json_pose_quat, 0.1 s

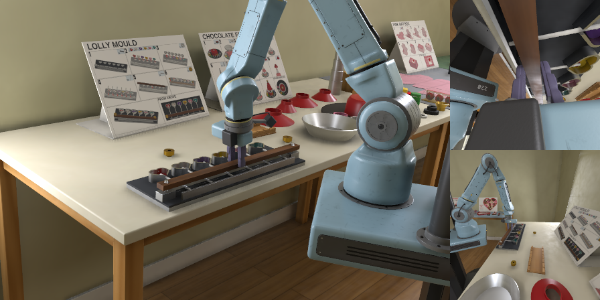R 388 -38 838, -8 -14 -99, 86 -51 0, 23. Base. Camera 145 1149 1303, 22 -91 -34, -96 -26 7
{"arm": {"position": [0.388, -0.038, 0.838], "rotation": [0.040, 0.865, 0.495, -0.069], "gripper": 0.023}, "base": [0.000, 0.000, 0.000]}

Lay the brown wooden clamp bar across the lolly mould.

{"arm": {"position": [0.388, -0.038, 0.834], "rotation": [0.041, 0.865, 0.495, -0.068], "gripper": 0.000}}
